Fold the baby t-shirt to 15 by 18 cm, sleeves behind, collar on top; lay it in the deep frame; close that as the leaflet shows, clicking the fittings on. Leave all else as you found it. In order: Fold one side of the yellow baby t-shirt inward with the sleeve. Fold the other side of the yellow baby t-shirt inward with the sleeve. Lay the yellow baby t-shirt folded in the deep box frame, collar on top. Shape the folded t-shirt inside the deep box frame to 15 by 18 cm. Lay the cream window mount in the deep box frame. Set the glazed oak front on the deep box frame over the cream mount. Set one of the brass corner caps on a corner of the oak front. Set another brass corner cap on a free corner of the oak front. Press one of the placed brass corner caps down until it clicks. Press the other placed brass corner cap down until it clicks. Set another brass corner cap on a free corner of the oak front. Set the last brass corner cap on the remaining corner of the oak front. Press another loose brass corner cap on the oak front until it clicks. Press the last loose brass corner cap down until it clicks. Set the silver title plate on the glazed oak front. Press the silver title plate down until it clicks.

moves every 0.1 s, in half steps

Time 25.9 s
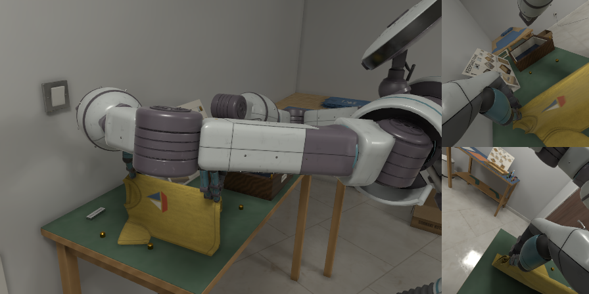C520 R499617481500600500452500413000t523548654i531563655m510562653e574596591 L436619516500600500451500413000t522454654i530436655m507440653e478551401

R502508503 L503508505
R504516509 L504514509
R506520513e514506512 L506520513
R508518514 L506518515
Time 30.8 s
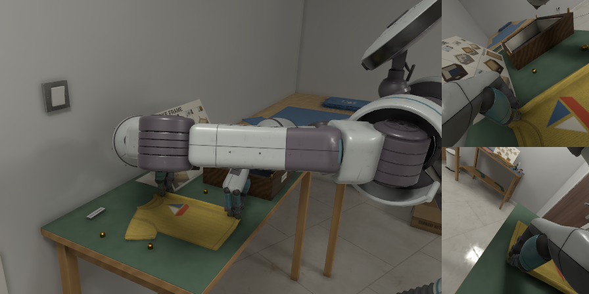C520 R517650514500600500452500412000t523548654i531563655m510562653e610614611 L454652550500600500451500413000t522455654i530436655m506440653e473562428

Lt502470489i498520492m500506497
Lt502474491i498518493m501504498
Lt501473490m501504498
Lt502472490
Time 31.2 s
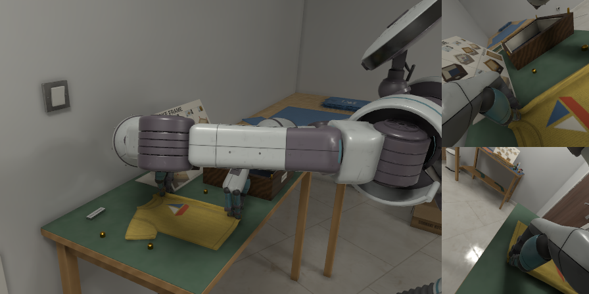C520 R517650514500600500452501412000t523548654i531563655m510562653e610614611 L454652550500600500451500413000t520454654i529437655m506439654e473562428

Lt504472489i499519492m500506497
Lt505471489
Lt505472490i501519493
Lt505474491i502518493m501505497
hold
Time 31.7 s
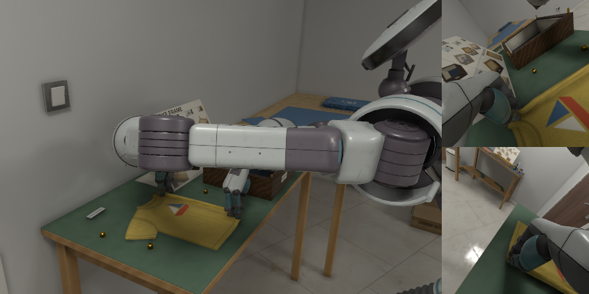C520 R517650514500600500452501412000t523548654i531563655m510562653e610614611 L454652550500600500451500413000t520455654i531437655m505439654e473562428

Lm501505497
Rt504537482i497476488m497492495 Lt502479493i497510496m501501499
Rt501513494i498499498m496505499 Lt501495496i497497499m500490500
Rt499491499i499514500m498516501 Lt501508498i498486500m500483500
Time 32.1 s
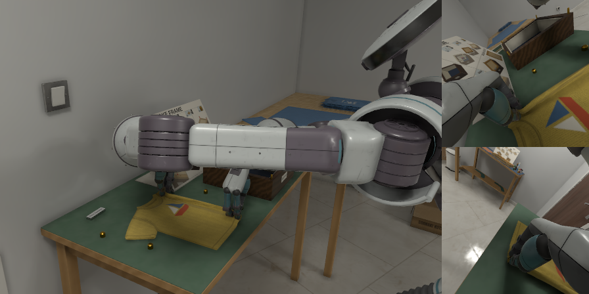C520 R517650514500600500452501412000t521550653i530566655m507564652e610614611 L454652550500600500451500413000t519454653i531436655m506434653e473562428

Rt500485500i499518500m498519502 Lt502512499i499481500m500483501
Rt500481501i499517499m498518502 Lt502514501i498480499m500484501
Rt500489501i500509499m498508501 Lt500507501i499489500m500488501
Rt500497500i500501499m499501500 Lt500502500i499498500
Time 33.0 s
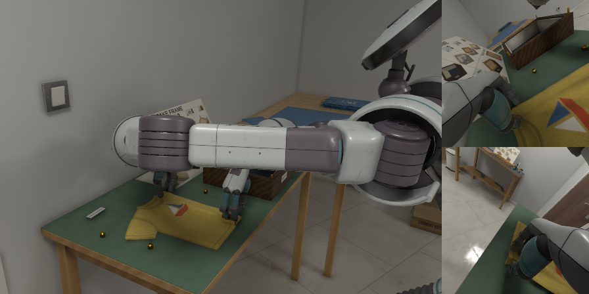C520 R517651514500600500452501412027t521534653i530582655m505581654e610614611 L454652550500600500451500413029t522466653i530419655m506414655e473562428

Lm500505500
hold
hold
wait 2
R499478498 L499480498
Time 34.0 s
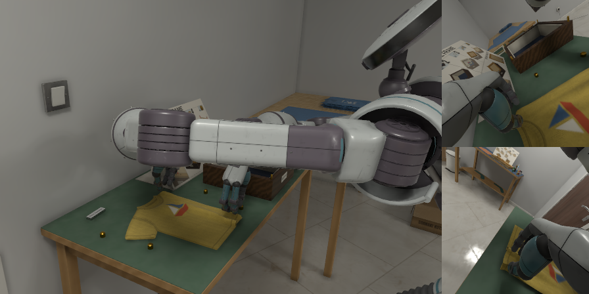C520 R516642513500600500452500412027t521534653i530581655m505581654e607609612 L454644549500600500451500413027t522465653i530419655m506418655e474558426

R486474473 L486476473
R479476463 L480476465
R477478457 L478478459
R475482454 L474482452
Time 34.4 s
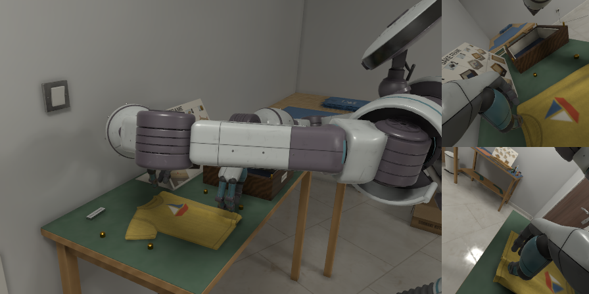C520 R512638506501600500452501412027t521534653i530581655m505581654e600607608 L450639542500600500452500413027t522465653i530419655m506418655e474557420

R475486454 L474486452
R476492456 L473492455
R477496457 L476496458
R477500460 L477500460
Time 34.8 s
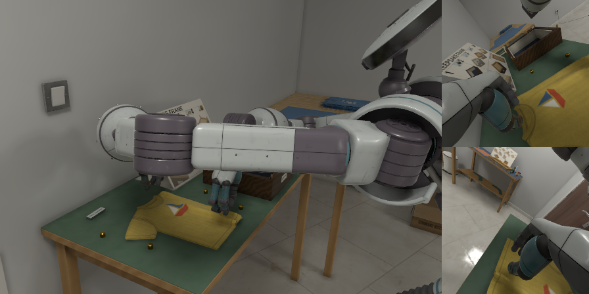C520 R508636497501600500452501412027t521534653i530581655m505581654e591607602 L445637533500600501451500413027t522465653i530419655m506418655e475557413

R477502460 L480502461
R477504460e467496474 L480506458
R477506460 L479508456
R476510458 L478510459
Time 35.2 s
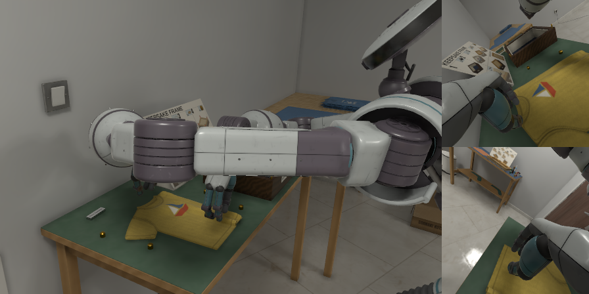C520 R503636490501600500452501412027t521534653i530581655m505581654e584606597 L441638526500600500451500413027t522465653i530419655m506418655e476558407

R476512463 L481512462
R486508476 L487508475
hold
L500500500
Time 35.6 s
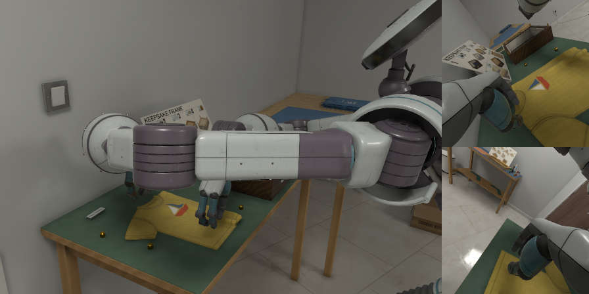C520 R499638483501600501452501412027t521534653i530581655m505581654e580607592 L438639519500600501451501413027t522465653i530419655m506418655e476559404

hold
hold
R501510502t500497500i500503500m500504500 L500510500t500504500i500496500m500496500
R503518505t500493500i500507500m500507500 L501518502t500507500i500493500m500493500
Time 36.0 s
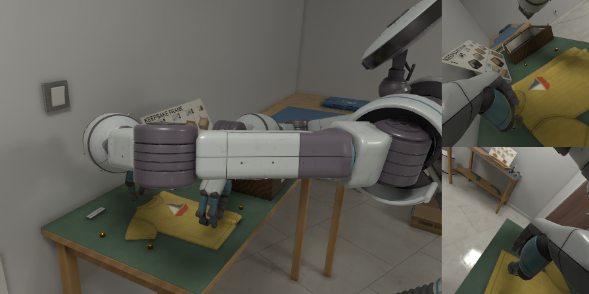C520 R500638484500600500452500412027t521534653i530582655m505582654e580608592 L438640519500600500451500413028t521466653i530418655m506418655e476559404

R506524508 L503522500
R506522508 L504522502
R506522505 L503522500
R507522503498500501500 L501522502
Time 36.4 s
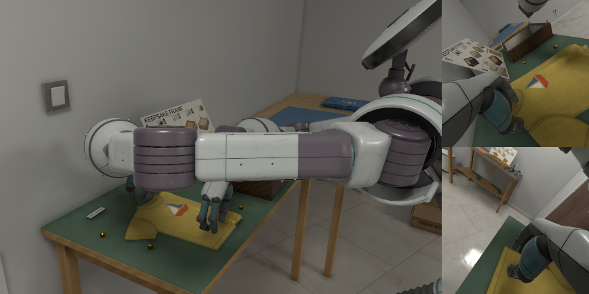C520 R501642485500600500452500412040t521528653i530588655m505588654e583610593 L439644519500600500451500413040t521472653i530412655m506412655e476561405

R506524505 L501520502
R507524507 L504522502
R506522508 L504522502
R506520505 L503520500
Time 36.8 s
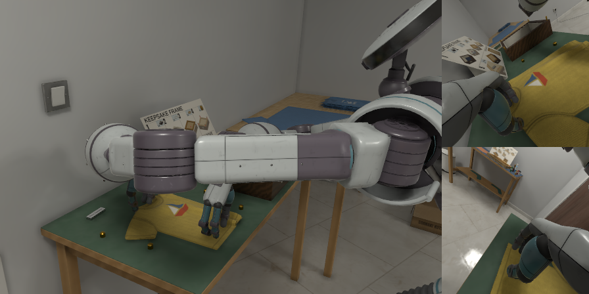C520 R502648486500600500452500412040t521528653i530588655m505588654e586613594 L439649520500600500451500413040t521472653i530412655m506412655e476562406

R502514503 L501512502
hold
hold
hold
R500500500 L500502500
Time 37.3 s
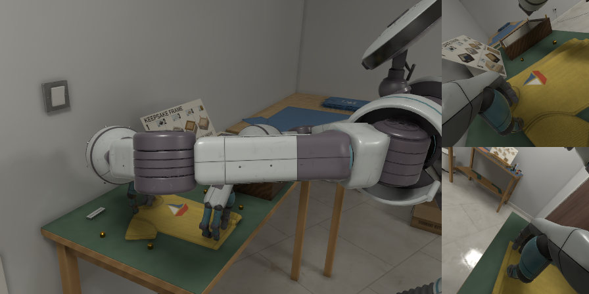C520 R503649487500600500452500412040t521528653i530588655m505588654e587614594 L440650520500600500451500413040t521472653i530412655m506412655e476563406

R500506500 L500506500498498501500
R500510500 L500510500
R500510500 L500510500
R500510500 L499510498
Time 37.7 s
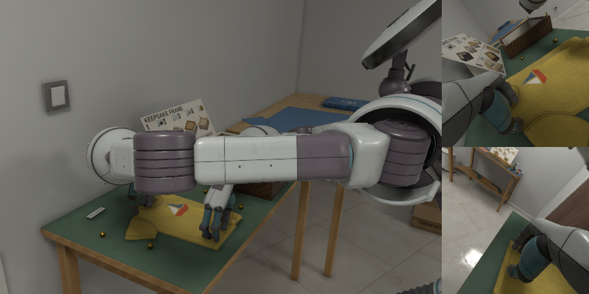C520 R503651487500600500452500412040t521528653i530588655m505588654e587615594 L440652520500600499452499412040t521472653i530412655m506412655e476563406

R502510499 L499510498
R502512499 L500512500
R500510500e500498503 L501512502
R500512500 L500512500e499494506
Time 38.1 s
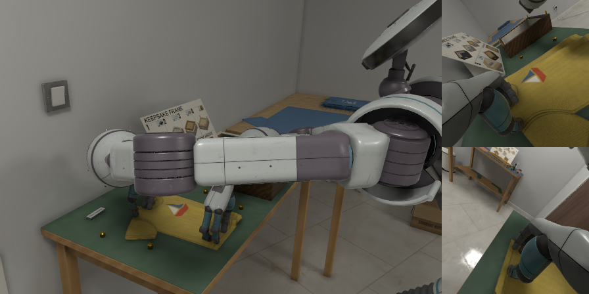C520 R503652487500600500452500412040t521527653i530588655m505588654e587616594 L439654520500600500452500412040t521472653i530412654m506412654e476564407

R500500500e502504499 L499498498e502498499
L499498498
hold
hold
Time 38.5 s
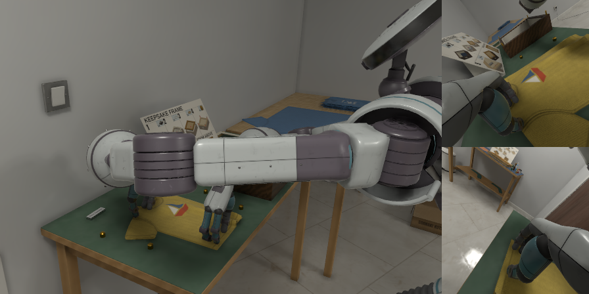C520 R503652487500600500452500412040t521527653i530588655m505588654e587616594 L439654520500600500452500412040t521472653i529412655m506412654e476564406

hold
Ri500500499
R500502500 L500502500
R500504500 L500504500
R500506500t500501500 L500506500
L500508500
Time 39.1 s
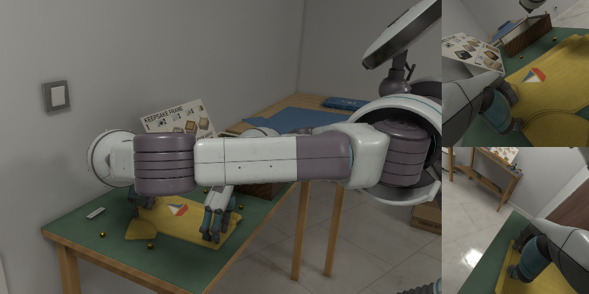C520 R503652487500600500452500412040t521527653i530588654m505588654e587616594 L439654520500600500452500412040t521472653i529412655m506412654e476564407

R500508500
Rm501500500 L500508500
R498506501500500500500 Li501499500
Rt501501501i500500501
hold
hold
Rt501500500 Li500499501m499499501
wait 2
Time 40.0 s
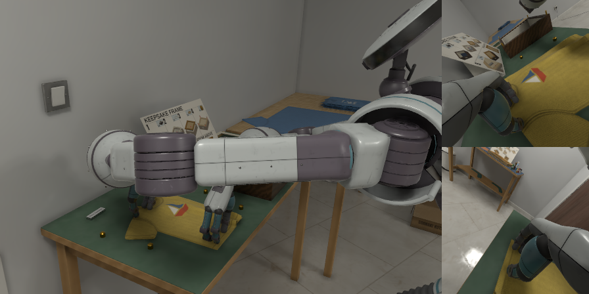C520 R503652487500600500452500412040t521528654i530588655m506588654e587616594 L440654520500600500452500412040t521473653i530413655m505412655e476564407

Rt500503500i500498500m500499500 Lt500498500i500501500m500501500
Rt500506500i500494500m500495500 Lt500495500i500504500m500505500
Li500505500
Rt500506499i500494499m500495500 L499510498t500495500i500505500m500505500
Rt500506499i500494499m500495500 Lt500496500i500506500m500505500
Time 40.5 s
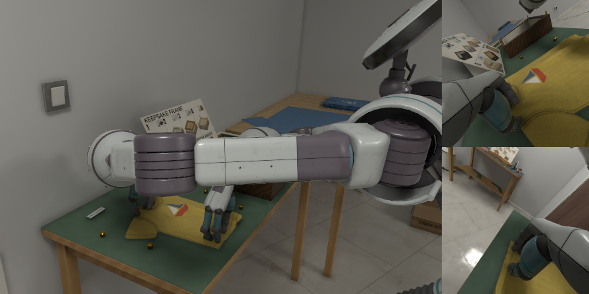C520 R503652487500600500452500412031t521532654i530582655m506583654e587616594 L440654520500600500452500412031t522468653i530416655m505417655e476564407

Ri500494500m500495500 Lt500496500i500506500m500505500
Rt500504500i500496500m500495500 L498508497t500496500i500506500m500505500
Rt500503500i500496500m500495500 Lt500496500i500506500m500505500
R500508500t500503500i500495500m500495500 Lt500496500i500506500m500505500
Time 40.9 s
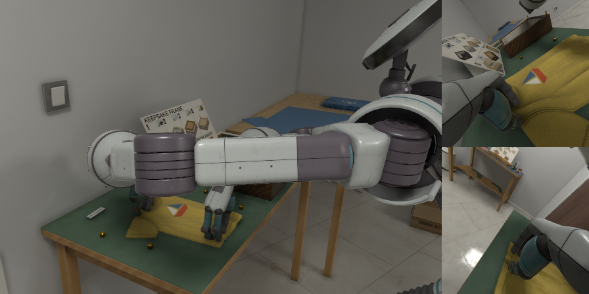C520 R503652487500600500452500412021t521536653i530577654m506577654e587616594 L440654520500600500452500412021t522463653i530422655m505423655e476564406

Rt500504500m500495500 Lt500496500i500506500m500505500
Rt500505500i500495500m500495500 L497510500t499496500i500506500m500505500
R497506500t501505500i500495500m500495500 Lt499495500i500506500m500505500
Rt501505500i500495500m500495500 Lt499495500i500507500m500505500
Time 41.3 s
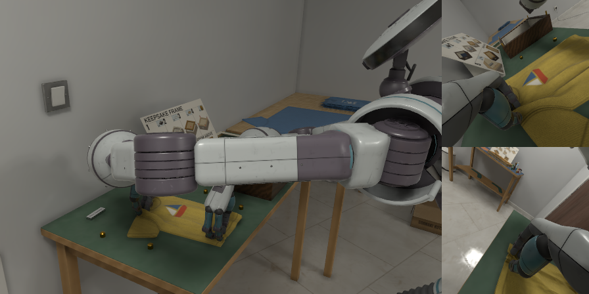C520 R503652487500600500452500412012t521539653i530571655m506572655e587616594 L440654520500600500452500412010t521459653i530429655m505429655e476564407

R497508500t501505500i500495500m500495500 L498508497t500495500i500507500m500505500
Rt500505500i500494500m500495500 Lt500495500i500507499m500506500
Rt500506500i500494500m500495500 L498510497t500495500i500507499m500506500
Rt500506500i500494500m500495500 Lt500493500i500504499m500506500
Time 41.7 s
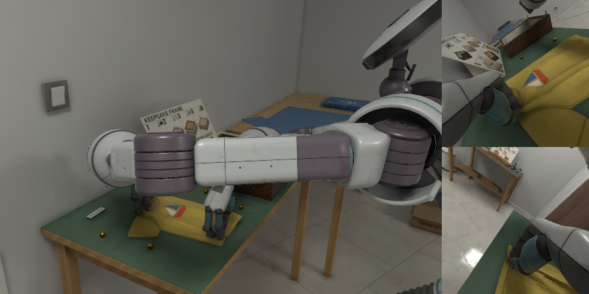C520 R503652487500600500452500412002t521544654i530565655m506566655e587616594 L440654520500600500452500412002t521456654i530434656m505434655e476564407

Rt500506500i500495499m500494500 Lt501491497i500508497m501503498
Rt501508498i500493498m500497499 Lt503473490i499520492m501509495
R498508501t503526490i499483493m500491495 Lt505457480i498531486m502515492
Rt505542481i498473487m501486492 Lt506451476i498535483m501518491
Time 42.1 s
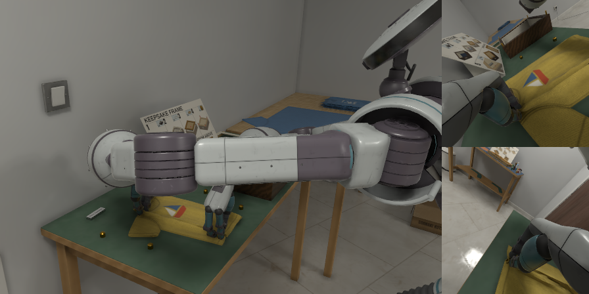C520 R503652487500600500452500412000t521546654i530562655m506563655e587616594 L440654520500600500452500412000t522455654i530435656m506436655e476564407

R500506500t507547476i498469484m501484491 Lt506451475m501517491
Rt507544477 L499508498
hold
R497508500
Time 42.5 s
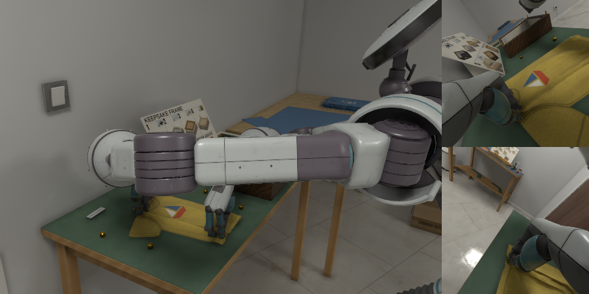C520 R503652487500600500452500412000t521549653i530561654m508563655e587616594 L440654520500600500452500412000t521456654i530437655m504437655e476564407

hold
hold
R500506500
hold
L496510498
hold
R499508498 L497508500
hold
hold
R498508501
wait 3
R500506500 L499510498
hold
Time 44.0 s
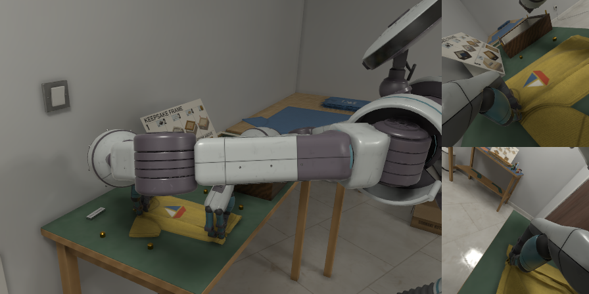C520 R503652487500600500452500412000t521549653i530561654m508563655e587616594 L440654520499600500452499412000t521456654i530437655m504438654e476564407

hold
R498508501
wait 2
R501496502 L498498501
R503486505 L500488503
R505478507 L500478507
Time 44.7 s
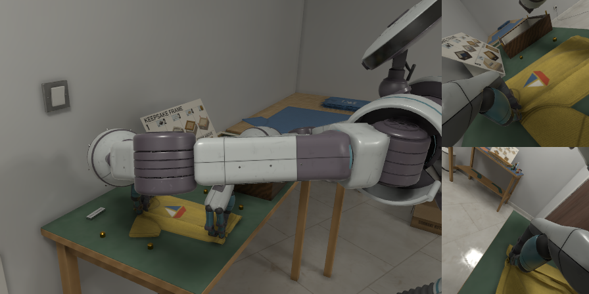C520 R503651487500600500452500412000t521549653i530561654m508563655e587616594 L440653520500600499452499412000t521456654i530437655m504438654e476563407

R506474508 L504472509
R506472508 L505470511
R507474510 L504474509
R505476511 L504478509
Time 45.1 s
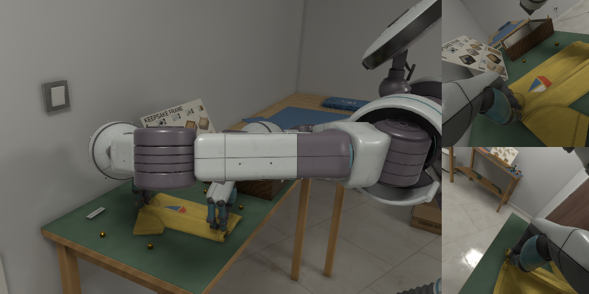C520 R504647489500600500452500412000t521549653i530561654m508563655e588613596 L440648522500600500452499412000t521456654i530437655m504438654e476561407

R505476511 L505478511
R507476510 L506476513
R507476510 L506476513
R506478513 L506476513
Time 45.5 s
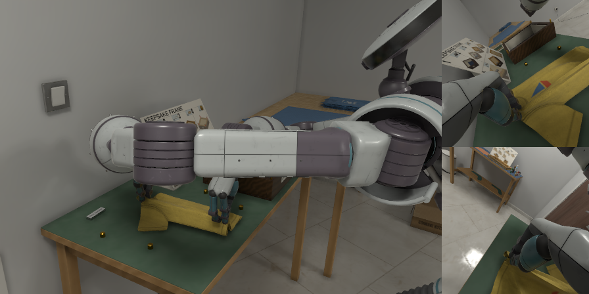C520 R506641491500600500452500412000t521549653i530561654m508563655e589611598 L442643524500600500452499412000t521456654i530437655m504438654e476559408

R508478514 L508476514
R509478516 L508478514
R509478516 L509478516
R509478516 L509480516
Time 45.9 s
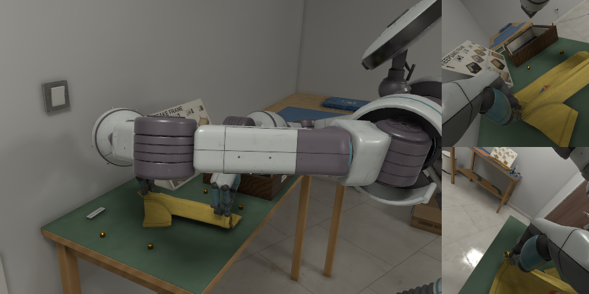C520 R507636494500600500452500413000t521549653i530561654m508563655e590609600 L443638527500600500452499412000t521456654i530437655m504438654e476556409

R509478516 L510480517
R509480516 L509480516
R509482516e509480516 L509480516
R510482517e510484515 L510482517
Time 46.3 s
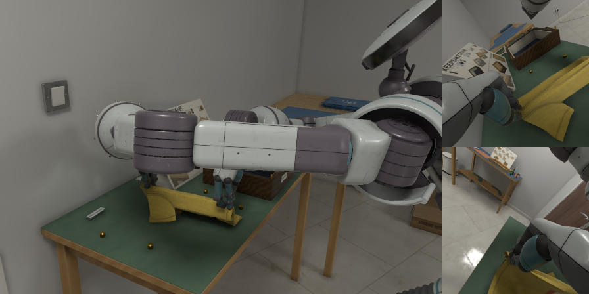C520 R509632497500600500452500412000t521549653i530561654m508563655e592606603 L445634531500600499452499412000t521456654i530437655m504438654e475554411

R511482519e512488514 L510482517
R511484519 L511482519
R511482519 L511482519
R511484519 L512484521
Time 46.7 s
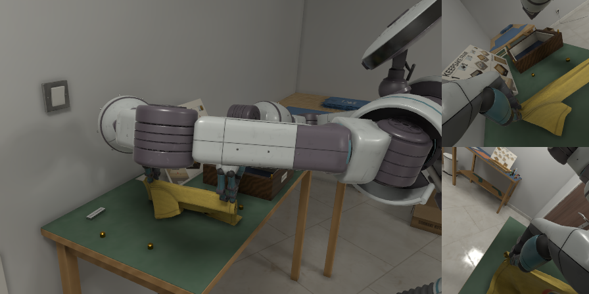C520 R511629501500600500452500412000t521549653i530561654m508563655e595604606 L447631534500600499452499412000t521456654i530437655m504438654e475552413

R511484519 L512484521
R511486522 L512486521
R511486522 L509486520
R512488521 L511488522
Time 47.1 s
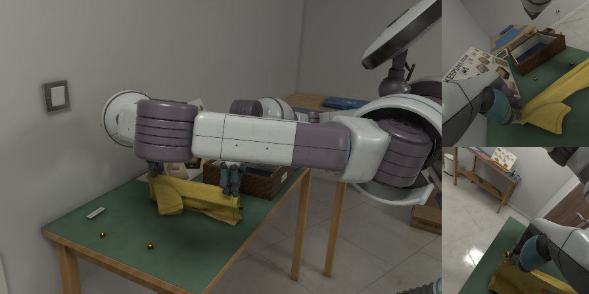C520 R513626505500600500452500412000t521549653i530561654m508563655e598602609 L449628538500600499452499412000t521456654i530437655m504438654e475551416

R512490521 L512490524
R513492522 L513492522
R512492524 L512492521
R512492524 L513490522
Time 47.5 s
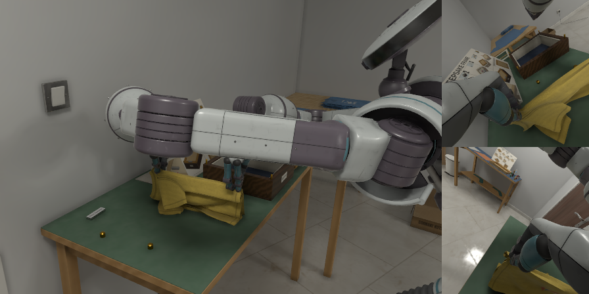C520 R516624509500600500452500413000t521549653i530561654m508563655e601602611 L452626543500600499452499412000t521456654i530437655m504438654e475549419

R512492521 L512492524
R508496514 L509496516
R503498505
L499500498
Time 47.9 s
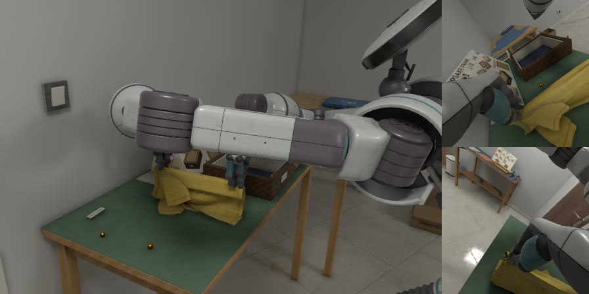C520 R518623513500600500452500413000t521549653i530561654m508563655e604601613 L454624546500600499452499412000t521456654i530437655m504438654e475549422

hold
hold
hold
R501500502
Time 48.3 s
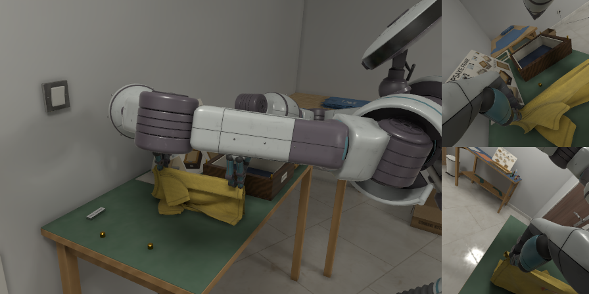C520 R518623513500600500452500412000t521549653i530561654m508563655e604601613 L454624546500600500452499412000t521456654i530437655m504438654e475549421

hold
hold
hold
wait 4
R500500500504500499500 L501496502504500499500
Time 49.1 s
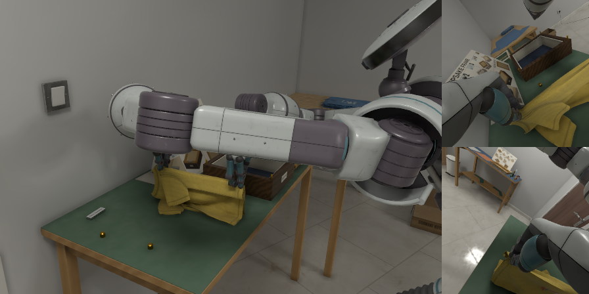C520 R518623513500600500452500412000t521549653i530561654m508563655e604601613 L454624546500600500452499412000t521455654i530437655m504438654e475549421

R501500502509500496500 L502492503509500496500
R501498502513500494500 L502492503513500494500
R501498502513500494500 L500492503511500492500
R502498503510500493500 L501494504510502493500
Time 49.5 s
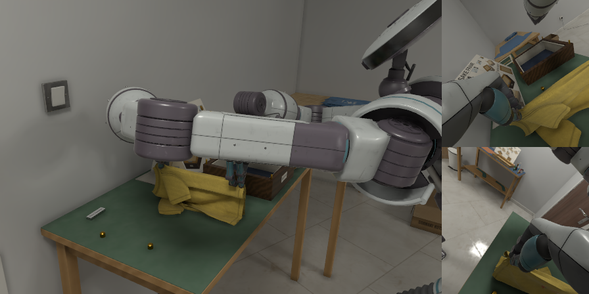C520 R518622514504600508452509413000t521549653i530561654m508563655e601597612 L454622547504600507452508412000t521455654i530437655m504438654e475551419

R501500504510500493500 L502492506511500495500
R501498504511500495500e480472497 L503494505511500495500
R501498502511500495500 L502492503513500494500
R501498502511500495500 L501492502513502494500
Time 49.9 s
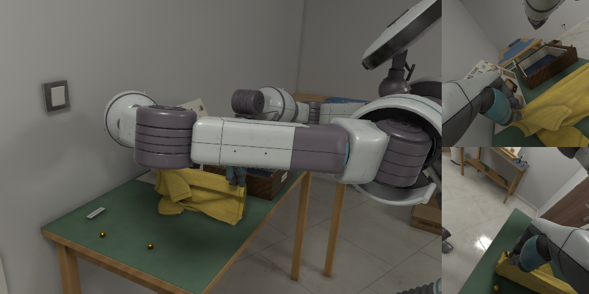C520 R519622515508599515452517414000t521549653i530561654m508563655e597593612 L455621549508599515453517414000t521455654i530437655m504438654e475554417

R502500503511500492500 L502492503511500492500
R502500503511500492500 L501494504510500493500
R502498503511500495500 L501494504511500495500
hold
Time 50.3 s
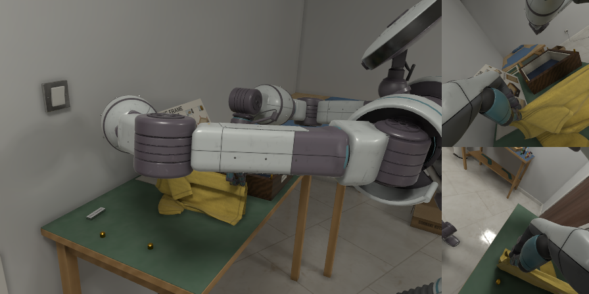C520 R519622516512597523453526415000t521550653i530561654m508563655e593589610 L455619550512597522453525415000t521455654i530437655m504438654e475558415

hold
hold
hold
hold
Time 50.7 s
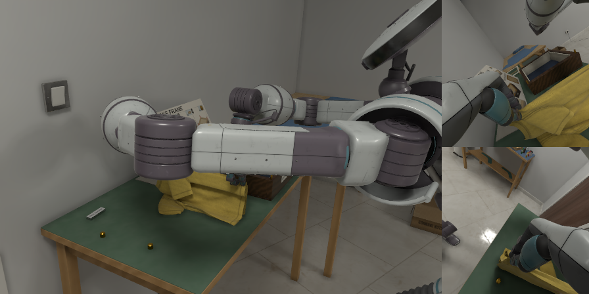C520 R519622516512597523453526415000t521550653i530561654m508563655e593589610 L455619550512597523453526415000t521455654i530437655m504438654e475558414

hold
hold
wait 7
R499502496505500497500 L499508496505500497500
R497502492508500494500 L498518494508500494500
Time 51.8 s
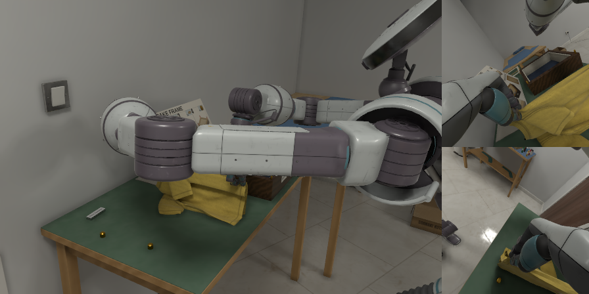C520 R519622516513596525454528416000t521550653i530561654m508563655e592588610 L456620549513596524453528416000t521455654i530437655m504438654e475559414

R494504487510500493500 L495526489510500493500
R491504487510500493500 L494522487510500493500
R492506486508500494500 L494520487510500493500
R494508485507500495500 L494518487507500495500
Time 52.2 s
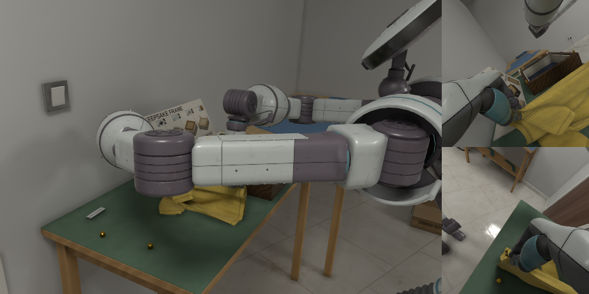C520 R518623513518594530455535418000t521550653i530561654m508563655e586586606 L454625547518594531455535418000t521455654i530437655m504438654e475565411

R491510484506500498500 L492516486506500498500
R490512483506500498500 L490514483506500498500
R489514481506500498500 L489512481505500497500
R489516481505500497500 L488512479505500497500
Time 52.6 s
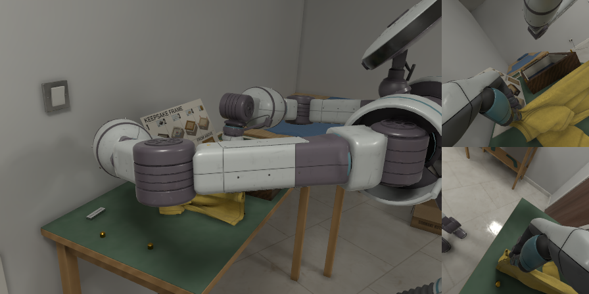C520 R516626510519592534455539420000t521550653i530561654m508563655e582585602 L453627544519592534455539419000t521455654i530437655m504438654e476568408

R489516481505500497500 L488512479505500497500
R492516481505500497500 L489514481505500497500
R491516480 L490516483505500497500
R490516483504500499500 L491514484
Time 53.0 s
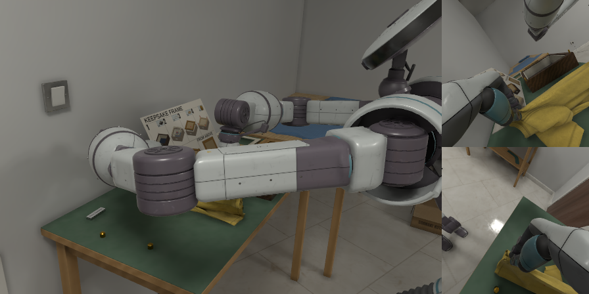C520 R514629506521591537456542421000t521550653i530561654m508563655e577586598 L451630540521590537457543421000t521455654i530437655m504438654e476571405

R491514484 L491516484503500498500
R491514484503500498500 L491516484
R491516484 L490518483503500498500
R491516484502500499500 L490514483
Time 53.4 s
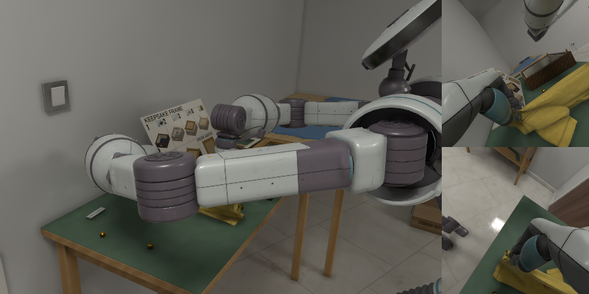C520 R512632503522589539457545422000t521550653i530561654m508563655e574586594 L449633537522589539457545422000t521455654i530437655m504438654e477574403

R493516483503500500500e484494484 L491518484503500498500
R491516484504500499500e483496483 L492516486
R491516484e486500483 L492516486503500500500
R491518484502500499500 L490514485503500500500
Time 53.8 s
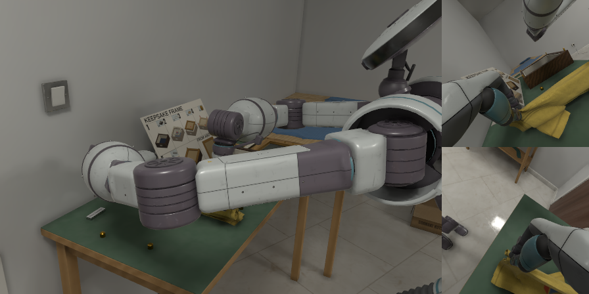C520 R510635500523588541457547423000t521550653i530561654m508563655e571586591 L447636534523589541457546423000t521455654i530437655m504438654e477576401

R491516484 L490516485502500499500e500500497
R492516486 L492518486e500496497
R492516486 L492516486e500496497
R492516486 L492518486e500500497
